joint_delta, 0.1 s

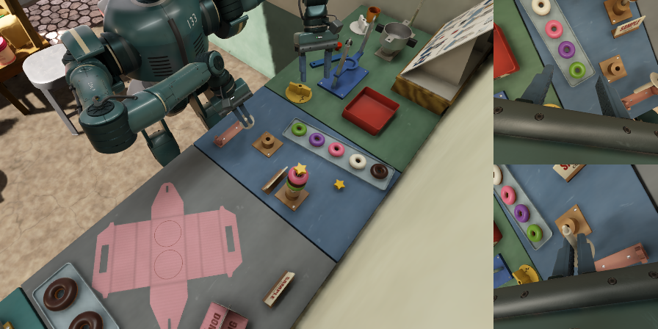R joints 105 11 -97 123 -110 75 -49, 354 67 961, 42 25 -87, -16 -92 -34, 7. L joints 121 84 -99 130 -84 76 22, 400 289 1046, 45 -22 -86, -43 -90 1, 62. Torso joints 347. Base. Camera 778 -269 1627, -40 31 -86, 62 78 0

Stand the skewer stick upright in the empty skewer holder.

R539454475517444524457493 L500500500500500500500500 B500500500
